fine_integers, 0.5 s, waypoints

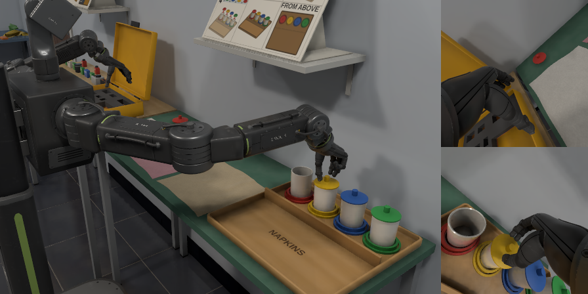R 585 -549 115, 0 0 -100, 100 0 0, 35, tips 12 15 104, 20 64 105, 6 63 105, -9 34 55, -18 33 50. L 415 403 182, 0 0 -100, -100 0 0, 81, tips 13 10 103, 18 -89 104, 3 -90 105, -11 -90 102, -24 -88 86. Base. Camera -230 -1193 645, 53 74 -41, 81 -59 0
58540,-54860,11505,22240,22159,39,3535,1241,1531,10429,1987,6351,10522,567,6301,10548,-860,3429,5496,-1795,3288,4988,41538,40343,18238,22207,-22207,-29,8060,1264,1036,10330,1773,-8905,10425,338,-8955,10524,-1054,-9010,10210,-2366,-8788,8574,0,0,0

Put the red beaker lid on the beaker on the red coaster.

58503,-52144,13727,22297,22216,-36,3537,1213,1499,10436,2039,6314,10536,564,6320,10553,-867,3434,5450,-1727,3236,4973,41531,40338,18242,22210,-22209,-32,8060,1264,1036,10330,1773,-8905,10425,338,-8955,10524,-1054,-9010,10210,-2366,-8788,8574,-7,-4,-4
